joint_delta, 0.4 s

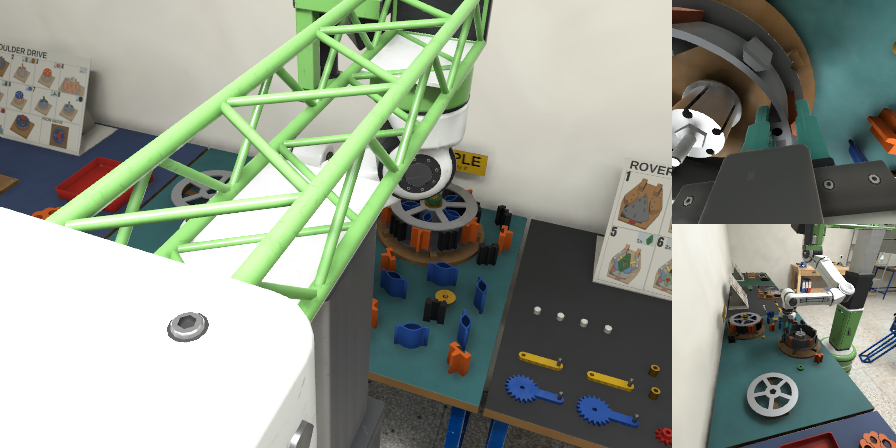R joints -114 62 102 112 -60 -89 -56, 562 274 95, 1 0 -100, 82 -57 1, 25. Torso joints 538. Base. Camera -443 -203 984, 73 31 -60, 39 -92 0

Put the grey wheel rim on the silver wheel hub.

R507501501499505493493487 B500500500
